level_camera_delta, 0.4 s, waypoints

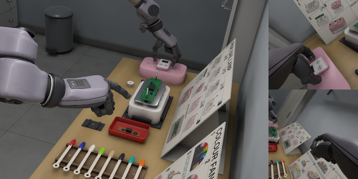R -19 467 636, 44 88 20, 79 -48 38, 0, tips 32 78 95, 26 110 122, 5 41 64, -11 37 59, -27 36 54. L 194 688 1345, 0 100 0, -96 0 28, 61, tips 15 -9 124, 24 -85 125, 5 -85 125, -11 -40 66, -27 -38 59. Base. Camera 759, 5 53 85, 100 -10 0

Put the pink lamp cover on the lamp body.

R500500500t500501500i500500500m500500500r500500500l500500500 L500513500500500500499t500500500i500500500m500500500r500500500l500500500 B500500500
